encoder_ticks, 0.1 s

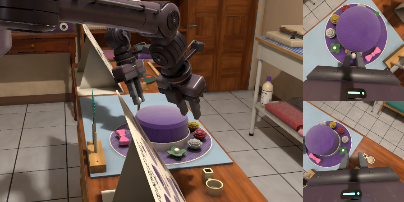R joints 92 31 -104 84 -48 3 -88, 608 -51 182, 31 39 -87, 79 -61 0, 28. L joints 100 58 -122 116 -46 -14 -69, 467 195 118, 33 -19 -93, -51 -86 0, 16. Torso joints 775. Base. Camera 517 -929 546, -1 93 -36, 100 2 2
3100,2406,867,2998,1502,2083,1045,28,3183,2707,655,3371,1529,1883,1268,16,775,0,0,2048

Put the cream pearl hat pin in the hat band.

3100,2406,867,2998,1502,2083,1045,28,3169,2703,651,3363,1543,1876,1260,8,775,0,0,2048
